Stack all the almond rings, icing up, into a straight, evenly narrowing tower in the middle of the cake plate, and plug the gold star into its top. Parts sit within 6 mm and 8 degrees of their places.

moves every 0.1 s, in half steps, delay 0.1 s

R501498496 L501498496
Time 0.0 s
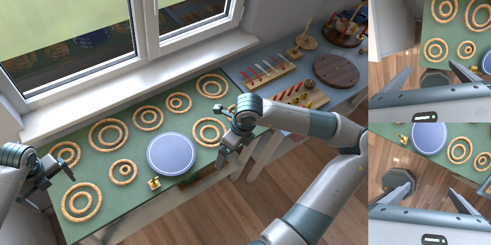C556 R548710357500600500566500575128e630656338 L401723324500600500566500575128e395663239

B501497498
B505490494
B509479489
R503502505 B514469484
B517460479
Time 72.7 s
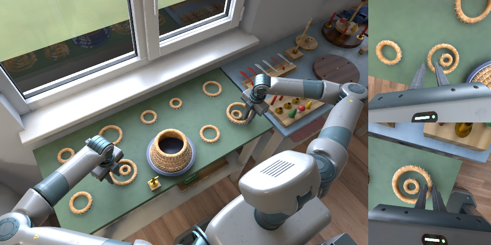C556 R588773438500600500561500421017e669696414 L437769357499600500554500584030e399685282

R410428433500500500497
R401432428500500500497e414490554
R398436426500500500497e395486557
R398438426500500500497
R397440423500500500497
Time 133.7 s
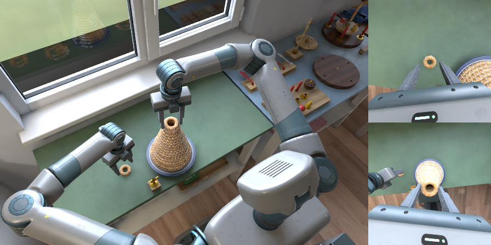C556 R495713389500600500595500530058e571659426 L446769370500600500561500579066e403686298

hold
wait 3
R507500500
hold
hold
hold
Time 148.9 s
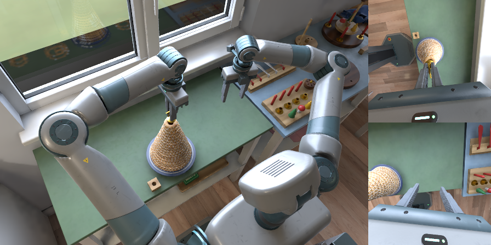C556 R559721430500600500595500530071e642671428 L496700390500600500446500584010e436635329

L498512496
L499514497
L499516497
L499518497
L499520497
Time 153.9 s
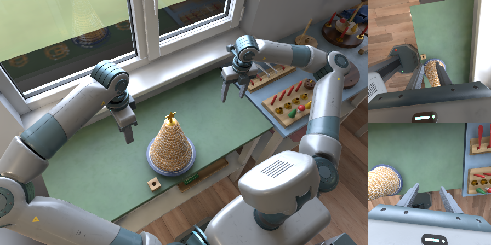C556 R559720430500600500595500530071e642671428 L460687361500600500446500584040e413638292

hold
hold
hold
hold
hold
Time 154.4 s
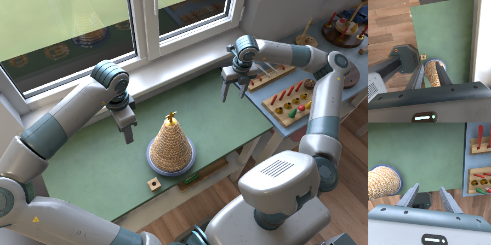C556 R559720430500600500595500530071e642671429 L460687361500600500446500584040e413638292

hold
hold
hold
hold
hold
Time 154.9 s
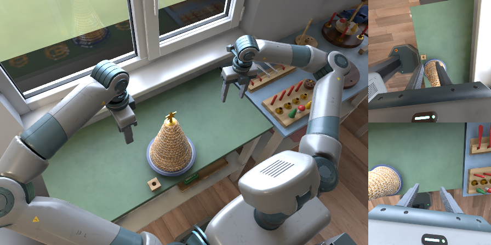C556 R559720430500600500595500530071e642671429 L460687361500600500446500584040e413638292

done
